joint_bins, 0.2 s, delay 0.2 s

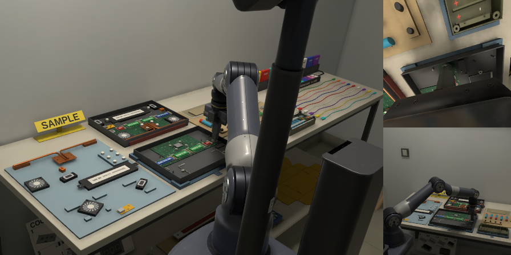R joints 43 68 39 0 73 -134, 526 -437 41, 0 0 -100, -100 -1 0, 0. Torso joints 492. Base. Camera -409 768 809, 59 -67 -44, -71 -70 10

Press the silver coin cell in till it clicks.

128 130 128 128 126 128 1 128 128 128 128
